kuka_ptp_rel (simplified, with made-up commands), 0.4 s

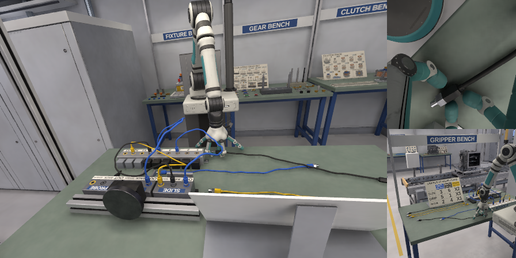R joints -13 23 135 1 22 22, 412 81 0, 0 0 -100, 98 -18 0, 30, tips 0 -23 132, 113 -37 129, 14 18 132, -14 19 132, -113 -36 129. Torso joints 659. Base. Camera 1152 87 473, -90 -14 -41, -10 99 -11

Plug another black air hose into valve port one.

PTP_REL {A1 0.02, A2 0.01, A3 0.08, A4 0.00, A5 -0.09, A6 -0.02}
GRIP(20.9)
SET_thumb({thumb_x 0.0, thumb_y 4.9, thumb_z 0.0})
SET_middle({middle_x -3.1, middle_y -3.4, middle_z -0.1})
SET_ring({ring_x 3.1, ring_y -4.1, ring_z 0.0})
